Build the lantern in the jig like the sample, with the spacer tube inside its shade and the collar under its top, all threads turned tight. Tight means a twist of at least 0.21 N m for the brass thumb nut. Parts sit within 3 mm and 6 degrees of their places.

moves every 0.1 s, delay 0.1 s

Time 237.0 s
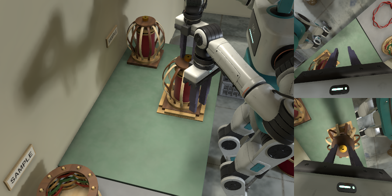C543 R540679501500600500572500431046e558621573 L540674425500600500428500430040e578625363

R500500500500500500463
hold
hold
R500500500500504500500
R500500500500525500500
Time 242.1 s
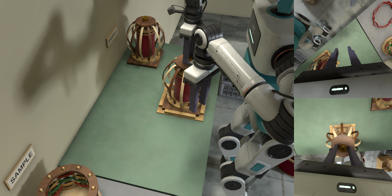C543 R540679501500600500526500596046e572592566 L540674425500600500428500430040e578625363

R500501500500445500500e490515508
R500501500500444500500
R500500500500444499500
R500500500500445499500
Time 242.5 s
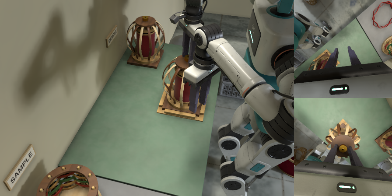C543 R540679501500600500437500578046e568599569 L540673425500600500428500430040e578625363

R500500500500445500500e492514505
R500500500500444500500
R500500500500444500500
R500500500500445500500e494513503
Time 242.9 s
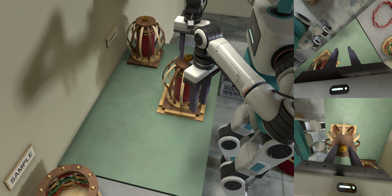C543 R540679501500600500401500515046e564606572 L540673425500600500428500430040e578625363

R500500500500445499500
R500500500500444499500
R500501500500444500500e494513502
R500501500500444500500
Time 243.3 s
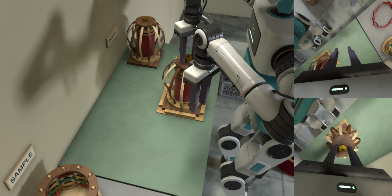C543 R540679501500600500430500428046e561612573 L540673425500600500428500430040e578625363

R501500499500445500500
R500500500500445500500e496510500
R500500500500444500500
R500500500500444500500
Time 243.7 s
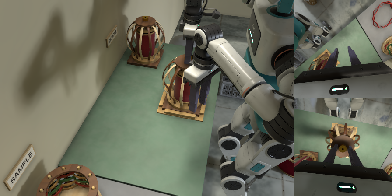C543 R540679501500600500508500400046e559617573 L540674425500600500428500430040e578625363

R500500500500448500500
R500500500500468500500
R500500500501489500500
hold
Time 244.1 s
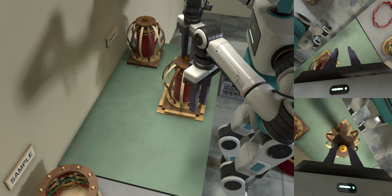C543 R540679501500600500554500416046e558620573 L540674425500600500428500430040e578625363

R500500500500500500500
hold
R500500500500500500460
R500500500500501500460
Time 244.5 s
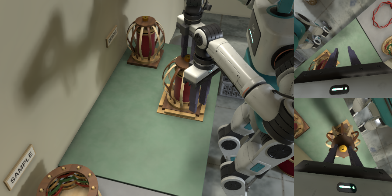C543 R540679501500600500555500416046e558620573 L540674425500600500428500430040e578625363

R500500500500501500460
R500500500500500500500
R500500500500500500465
hold
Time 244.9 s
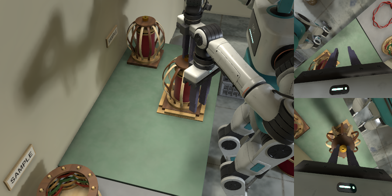C543 R540679501500600500554500416029e558620573 L540674425500600500428500430040e578625363

R500500500500504500500
R500500500500523500500e502494500
R500500500500544500500
R500500500500554500500
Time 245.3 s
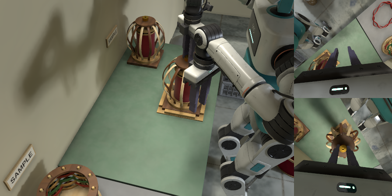C543 R540679501500600500523500403029e559618573 L540674425500600500428500430040e578625363

R500500500500556500500e505486500
R500500499500557500500
R500500499500557500500
R500500499500556500500
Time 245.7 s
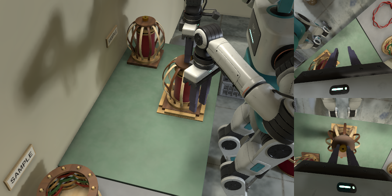C543 R540679501500600500450500413029e561613573 L540673425500600500428500430040e578625363

R500500499500556500500e507485499
R500500499500556500500
R500500499501556500500
R500500499501556500500
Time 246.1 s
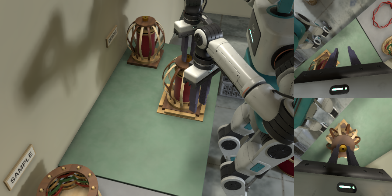C543 R540679501500600500400500491029e564607572 L540673425500600500428500430040e578625363

R500501500500556500500e508484496
R500501500500556500500
R500500499501556500500
R500500499501556500500
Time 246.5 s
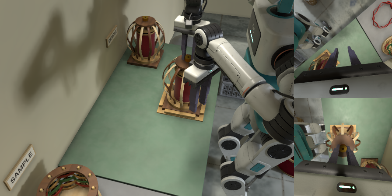C543 R540679501500600500427500569029e567600570 L540673425500600500428500430040e578625363

R500501500501557500500
R500501500500557500500e511482490
R500501500501556500500
R500500500501556500500
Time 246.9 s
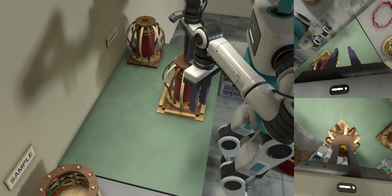C543 R540679501500600500494500600029e572593567 L540673425500600500428500430040e578625363

R500500500501556500500
R500500500501556500500
R500500500501556500500e514483483
R500500500500556500500
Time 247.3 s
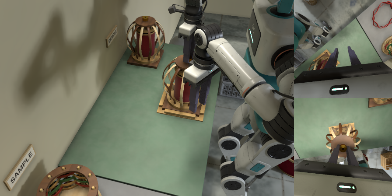C543 R540679501500600500571500570029e577586561 L540674425500600500428500430040e578625363

R500500500500556500500
R500500500500556499500
R500500500500552499500
R500500500500532500500
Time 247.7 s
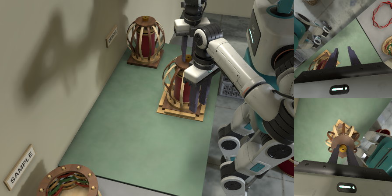C543 R540679501500600500600500493029e584580553 L540673425500600500428500430040e578625363

R500500500500511500500
hold
hold
R500500500500500500517
hold
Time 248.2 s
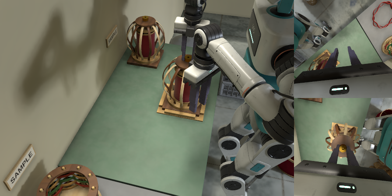C543 R540679501500600500597500474029e584579552 L540673425500600500428500430040e578625363

hold
hold
hold
hold
R500500500500487500500
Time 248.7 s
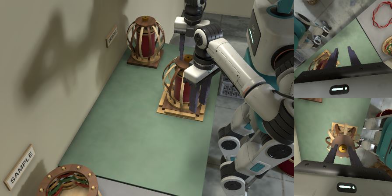C543 R540679501500600500597500474046e584579552 L540674425500600500428500430040e578625363

R500500500500465499500
R500500500500450499500
R500501500500445500500
R500500500500445500500e487513514
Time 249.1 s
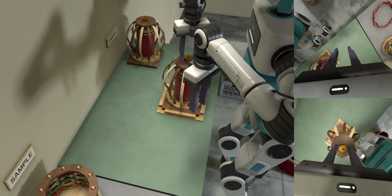C543 R540679501500600500587500549046e579584559 L540674425500600500428500430040e578625363

R500500500500445500500
R500500500500444500500
R500500500500444500500
R500500500499445500500
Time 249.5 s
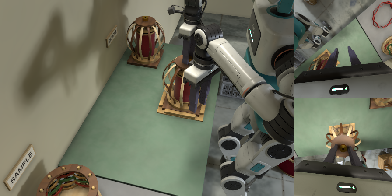C543 R540679501500600501531499595046e573591565 L540674425500600500428500430040e578625363

R500501500499445500500e490515510
R500501500500444500500
R500500500500444500500
R500500500500445500500
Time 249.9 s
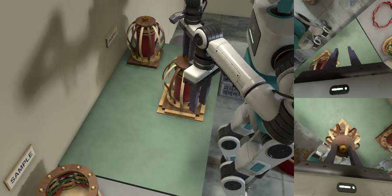C543 R540679501500600500450500586046e568598569 L540674425500600500428500430040e578625363

R500500500500445500500
R500500500500444500500e493513504
R500500500500444500500
R500500500500444500500
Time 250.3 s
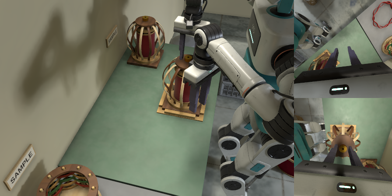C543 R540679501500600500402500520046e565605571 L540674425500600500428500430040e578625363

R500500500500445499500
R500500500500445499500
R500500500500444500500e495511502
R500500500500444500500
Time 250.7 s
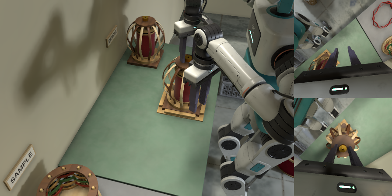C543 R540679501500600500420500440046e562611573 L540673425500600500428500430040e578625363

R500500500500445500500
R500501500500445500500
R500501500500444500500e496510500
R500500500500444500500
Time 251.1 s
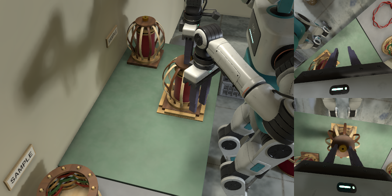C543 R540679501500600500503500400046e560617573 L540673425500600500428500430040e578625363

R501500500500444500500
R500500500500457500500
R500500500500480500500
R500500500501495500500
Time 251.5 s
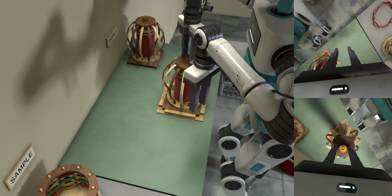C543 R540679501500600500550500413046e558621573 L540674425500600500428500430040e578625363

hold
hold
R500500500500500500460
R500500500500500500460
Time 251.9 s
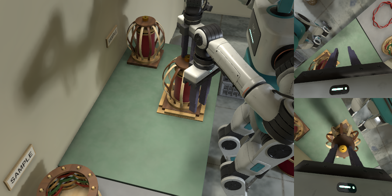C543 R540679501500600501550500414046e558620573 L540674425500600500428500430040e578625363

R500500500500500500460
R500500500500500500467
hold
hold
R500500500500513500500
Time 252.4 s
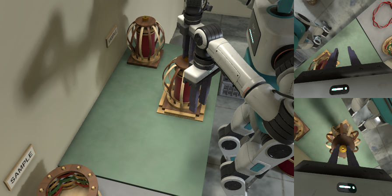C543 R540679501500600501551501414029e558620573 L540674425500600500428500430040e578625363

R500500500500535500500e503492501
R500500500500550500500
R500500500500555500500
R500500500500556501500e505487500
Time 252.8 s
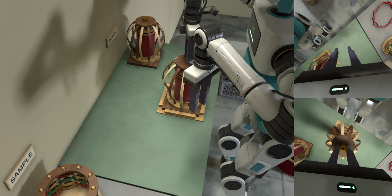C543 R540679501501600500487501401029e559617573 L540674425500600500428500430040e578625363

R500500500500556501500
R500500500500556501500
R500500500500556501500e506486498
R500500500501556501500
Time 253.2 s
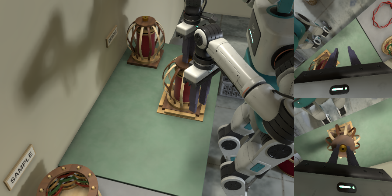C543 R540679501501600500417500445029e562611573 L540674425500600500428500430040e578625363

R500500500501555501500
R500500500500555500500e507484496
R500500500501556500500
R500500500501556500500
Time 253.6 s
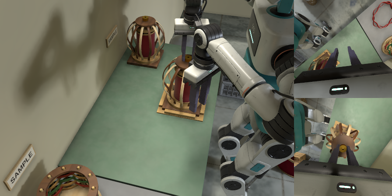C543 R540679501500600500403500525029e565605571 L540673425500600500428500430040e578625363

R500500500501556500500
R500500500501556500500
R500500500501555500500e510482492
R500500500501555500500
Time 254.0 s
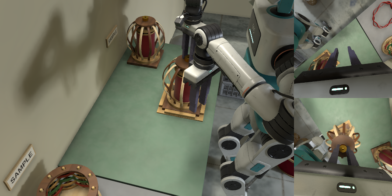C543 R540679501500600500454500589029e568598569 L540673425500600500428500430040e578625363

R500500500501556500500
R500500500501556500500
R500500500501556500500
R500500500501556500500e513482485
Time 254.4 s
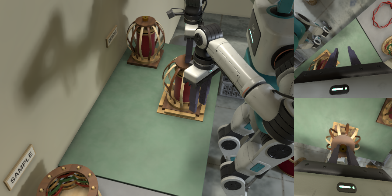C543 R540679501500600500537500593029e573591566 L540673425500600500428500430040e578625363

R500500500501555500500
R500500500501555499500
R500500500501556499500
R500500500501556500500
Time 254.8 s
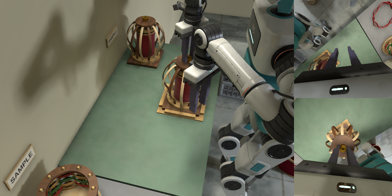C543 R540679501500600500594500534029e579584559 L540673425500600500428500430040e578625363

R500500500501555500500
R500500500501543500500
R500500500501521500500
hold
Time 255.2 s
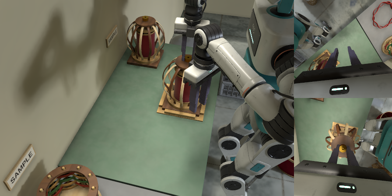C543 R540679501500600500597500475029e584580553 L540673425500600500428500430040e578625363

hold
R500500500500499499517
hold
hold
hold
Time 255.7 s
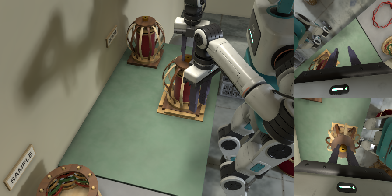C543 R540679501500600500597500475035e584580553 L540673425500600500428500430040e578625363

hold
hold
R500500500500496500500
R500500500500476500500
